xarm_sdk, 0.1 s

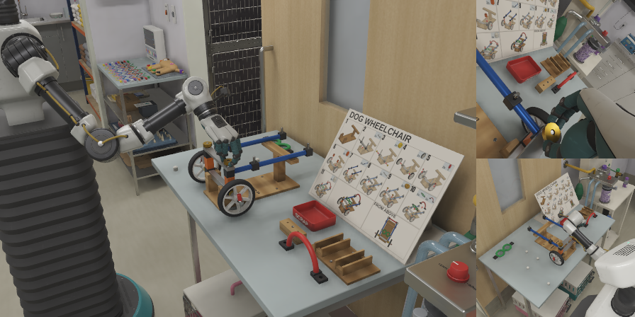R 479 -522 174, 1 0 -100, 32 -95 0, 22, tips 15 27 124, 24 64 125, 6 65 125, -10 41 57, -22 41 52. Base. Camera 0 -1630 734, 38 82 -42, 90 -44 -5
arm.set_servo_cartesian([479.0, -521.7, 173.7, 180.0, -0.6, 18.8])
arm.set_gripper_position(198)
arm.move_thumb(14.7, 27.1, 124.2)
arm.move_index(23.8, 64.5, 124.8)
arm.move_middle(6.2, 64.5, 125.4)
arm.move_ring(-10.0, 41.1, 57.1)
arm.move_little(-21.7, 41.1, 51.7)
base.move(0.0, 0.0, 0.0)

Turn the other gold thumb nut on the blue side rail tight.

arm.set_servo_cartesian([480.1, -521.4, 173.7, 179.8, -0.1, -7.1])
arm.set_gripper_position(69)
arm.move_thumb(15.9, 36.4, 122.2)
arm.move_index(22.9, 60.5, 123.7)
arm.move_middle(6.1, 59.2, 123.3)
arm.move_ring(-10.6, 41.6, 56.7)
arm.move_little(-21.3, 41.1, 51.6)
base.move(0.2, 0.0, 0.0)
